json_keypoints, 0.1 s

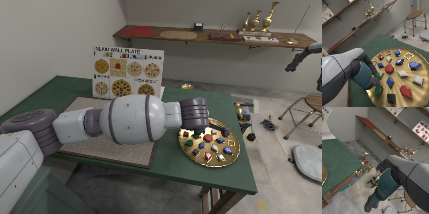R 643 -613 1140, 0 0 -100, 100 0 0, 119, tips 21 -13 152, 30 130 154, 6 130 155. L 592 -210 920, 3 -3 -100, -90 44 -4, 5, tips 21 -40 153, 24 -76 155, 9 -56 79. Base. Camera 206 -9 1434, 74 -8 -67, -11 -99 0
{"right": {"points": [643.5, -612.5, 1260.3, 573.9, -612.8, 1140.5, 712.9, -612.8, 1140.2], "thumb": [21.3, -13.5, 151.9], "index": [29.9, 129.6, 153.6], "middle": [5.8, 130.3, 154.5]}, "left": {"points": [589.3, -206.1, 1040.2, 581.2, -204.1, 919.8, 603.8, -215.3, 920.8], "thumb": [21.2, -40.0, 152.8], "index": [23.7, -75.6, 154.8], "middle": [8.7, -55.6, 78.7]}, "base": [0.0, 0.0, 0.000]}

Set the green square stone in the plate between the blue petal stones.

{"right": {"points": [643.2, -612.7, 1260.2, 573.7, -612.8, 1140.2, 712.7, -612.8, 1140.2], "thumb": [21.3, -13.4, 152.0]}, "left": {"points": [572.2, -260.7, 1040.2, 567.5, -260.3, 919.9, 585.8, -268.2, 920.8], "thumb": [22.0, -50.5, 149.8], "index": [25.4, -64.2, 151.4], "middle": [8.7, -55.6, 78.5]}}
